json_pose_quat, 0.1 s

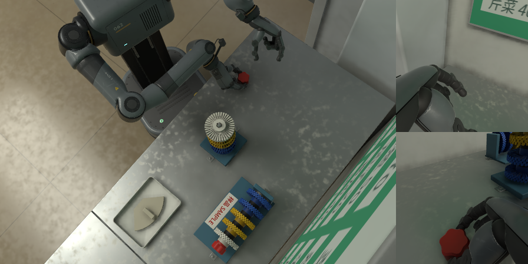R 410 227 21, 19 64 -75, 91 -40 -11, 25, tips 16 16 123, 26 73 125, 6 44 70, -13 40 62. L 489 286 272, 54 -44 -72, -55 -83 9, 37, tips 17 -10 123, 27 -83 125, 6 -44 75, -13 -40 67. Base. Camera 978 -137 1534, -31 7 -95, 55 82 -12
{"right": {"position": [0.410, 0.227, 0.021], "rotation": [0.234, -0.793, -0.495, -0.269], "gripper": 0.025, "thumb": [0.016, 0.016, 0.123], "index": [0.026, 0.073, 0.125], "middle": [0.006, 0.044, 0.070], "ring": [-0.013, 0.040, 0.062]}, "left": {"position": [0.489, 0.286, 0.272], "rotation": [0.149, 0.893, -0.248, 0.346], "gripper": 0.037, "thumb": [0.017, -0.010, 0.123], "index": [0.027, -0.083, 0.125], "middle": [0.006, -0.044, 0.075], "ring": [-0.013, -0.040, 0.067]}, "base": [0.000, 0.000, 0.000]}

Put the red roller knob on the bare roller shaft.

{"right": {"position": [0.410, 0.227, 0.020], "gripper": 0.011, "thumb": [0.018, 0.038, 0.119], "index": [0.024, 0.052, 0.120], "middle": [0.006, 0.044, 0.067], "ring": [-0.013, 0.040, 0.059]}, "left": {"thumb": [0.017, -0.009, 0.123], "ring": [-0.013, -0.041, 0.066]}}
